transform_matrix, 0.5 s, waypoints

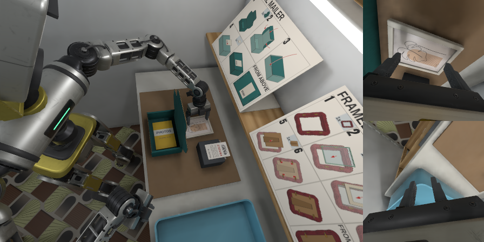R 407 -165 132, 33 -6 -94, 17 98 0, 34. L 505 327 64, 17 -23 -96, 81 58 0, 101. Base. Camera 458 -143 865, -4 48 -88, 96 26 10
right matrix: -0.926 0.175 0.333 0.407 0.165 0.985 -0.056 -0.165 -0.338 0.003 -0.941 0.132; gripper: 0.034
left matrix: -0.558 0.812 0.170 0.505 0.778 0.584 -0.232 0.327 -0.287 0.002 -0.958 0.064; gripper: 0.101
base: 0.000 0.000 0.000

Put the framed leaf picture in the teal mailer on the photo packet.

right matrix: -0.927 0.175 0.333 0.407 0.165 0.985 -0.056 -0.165 -0.338 0.003 -0.941 0.132
left matrix: -0.576 0.797 0.181 0.508 0.761 0.604 -0.236 0.327 -0.297 0.002 -0.955 0.020
base: 0.000 0.000 0.001
